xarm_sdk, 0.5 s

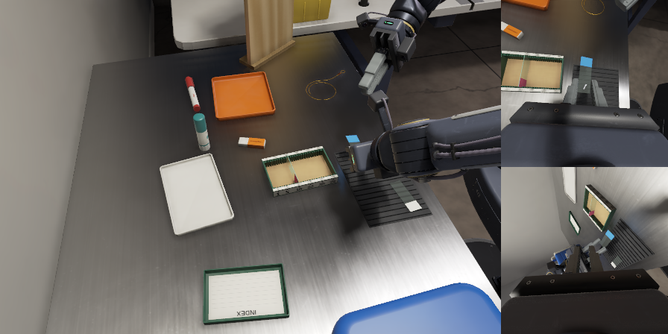R 401 -238 161, 59 64 -49, -44 -25 -86, 16. L 421 -143 66, 1 -65 -76, -99 -10 7, 24. Camera 675 341 627, -4 -65 -76, -99 11 -4
right.set_servo_cartesian([401.1, -238.3, 160.8, -119.3, 7.5, -47.0])
right.set_gripper_position(125)
left.set_servo_cartesian([420.9, -143.4, 65.8, 175.1, -40.7, -81.2])
left.set_gripper_position(184)

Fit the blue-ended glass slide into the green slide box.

right.set_servo_cartesian([404.9, -234.9, 155.0, -119.3, 7.5, -47.0])
left.set_servo_cartesian([433.6, -150.4, 91.5, 155.5, -39.0, -54.6])
left.set_gripper_position(164)
